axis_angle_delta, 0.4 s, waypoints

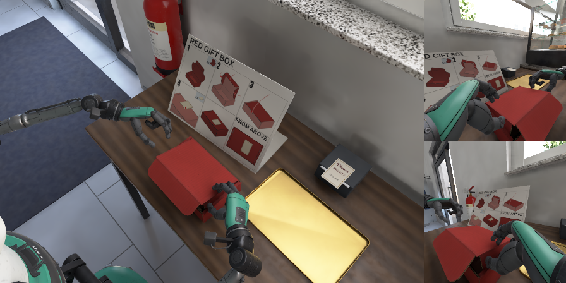R 503 -148 96, 9 77 -63, 90 21 38, 35, tips 16 22 124, 24 72 126, 6 71 125, -10 40 66, -22 39 60. L 532 94 141, -6 -69 -72, -85 41 -33, 39, tips 15 -20 124, 24 -74 125, 6 -73 125, -10 -40 66, -22 -39 59. Base. Camera 219 -409 925, 42 39 -82, 64 -77 -3

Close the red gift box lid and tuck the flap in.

right position: 0.0 0.0 -0.1; rotation: -0.15 0.94 -0.29 0.1; gripper: 3.4; thumb: 0.0 0.0 0.0; index: 0.0 0.0 0.0; middle: 0.0 -0.2 0.0; ring: -0.1 0.0 0.0; little: 0.0 0.0 0.0
left position: -2.1 -3.6 3.2; rotation: 0.70 -0.28 0.66 17.3; gripper: 4.5; thumb: 0.0 0.2 0.0; index: 0.0 -0.3 0.0; middle: 0.0 -0.4 0.1; ring: 0.0 0.0 0.1; little: 0.1 0.0 0.0
base: 0.0 0.0 0.0
